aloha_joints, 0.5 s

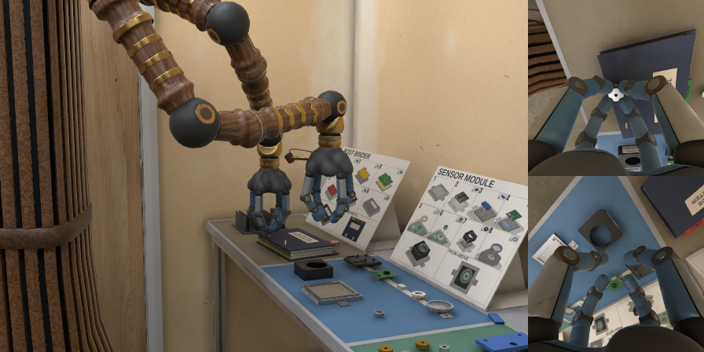R joints 24 30 -63 85 27 -98 17, 645 -49 159, -1 1 -100, 92 39 0, 40, tips 0 -30 179, 30 0 179, 0 29 178, -30 0 179. L joints -48 74 140 101 -56 -47 162, 501 208 67, 0 0 -100, 57 82 0, 18, tips 0 19 178, 19 -1 178, 0 -19 178, -19 0 178. Torso joints 683. Base. Camera 419 -1686 525, 3 99 -16, 100 -3 0
[-0.844, 1.295, 2.452, 1.756, -0.983, -0.823, 2.825, 0.09, 0.000, 0.019, 0.178, 0.019, -0.001, 0.178, 0.000, -0.019, 0.178, -0.019, 0.000, 0.178, 0.417, 0.516, -1.100, 1.481, 0.472, -1.711, 0.293, 0.20, 0.000, -0.030, 0.179, 0.030, 0.000, 0.179, 0.000, 0.029, 0.178, -0.030, 0.000, 0.179, 0.683, 0.000, 0.000, 0.000]

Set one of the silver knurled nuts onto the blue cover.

[-0.838, 1.283, 2.458, 1.742, -0.962, -0.821, 2.819, 0.02, 0.000, 0.009, 0.173, 0.006, -0.001, 0.172, 0.001, -0.005, 0.170, -0.007, 0.000, 0.172, 0.417, 0.516, -1.100, 1.481, 0.472, -1.711, 0.293, 0.20, 0.000, -0.030, 0.179, 0.031, 0.000, 0.179, 0.000, 0.030, 0.179, -0.029, 0.000, 0.179, 0.683, 0.000, 0.000, 0.000]
